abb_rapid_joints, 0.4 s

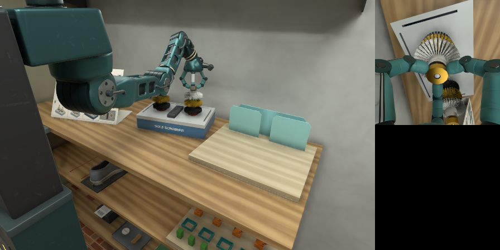R joints -14 71 55 -26 -94 -147, 691 107 1007, 0 -1 -100, -88 47 0, 33, tips 0 -25 135, 21 12 134, -22 13 135. Torso joints 557. Base. Camera -215 -488 1366, 73 51 -45, 57 -82 0
MoveAbsJ [-14.4,71.0,54.7,-26.0,-93.5,-146.9], vmax, fine, tool0;
g_MoveTo 33.2;
Set_thumb [0.0,-25.0,135.4];
Set_index [20.8,12.0,134.1];
Set_middle [-22.2,12.8,135.0];
Set_torso [557.4];
Set_base [0.0,0.0,0.0];

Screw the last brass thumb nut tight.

MoveAbsJ [-11.8,68.4,61.3,-10.6,-91.0,-167.8], vmax, fine, tool0;
g_MoveTo 28.1;
Set_thumb [0.0,-22.1,136.4];
Set_index [19.7,11.0,136.0];
Set_middle [-19.8,11.4,136.0];
Set_base [0.2,0.0,0.0];
